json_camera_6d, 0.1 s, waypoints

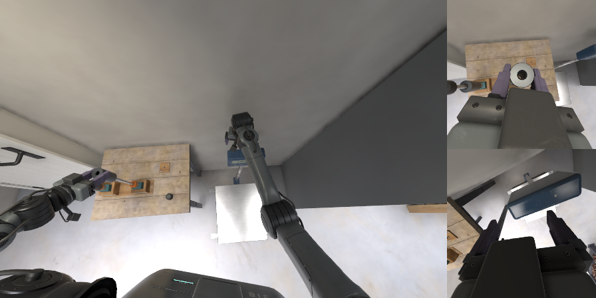R 71 -31 831, 0 36 93, 99 14 -5, 94. L -471 95 617, 13 -34 93, 98 19 -7, 41. Base. Camera 966, 0 -36 -93
{"right": {"position": [0.071, -0.031, 0.831], "rotation": [0.149, -0.922, 0.358, 0.989, 0.138, -0.054], "gripper": 0.094}, "left": {"position": [-0.471, 0.095, 0.617], "rotation": [0.148, -0.922, -0.359, 0.980, 0.186, -0.074], "gripper": 0.041}, "base": [0.000, 0.000, 0.000]}

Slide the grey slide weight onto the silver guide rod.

{"right": {"position": [0.070, -0.032, 0.830], "rotation": [0.149, -0.922, 0.358, 0.989, 0.139, -0.054], "gripper": 0.094}, "left": {"position": [-0.471, 0.098, 0.625], "rotation": [0.140, -0.924, -0.356, 0.982, 0.175, -0.068], "gripper": 0.001}, "base": [0.000, 0.000, 0.000]}
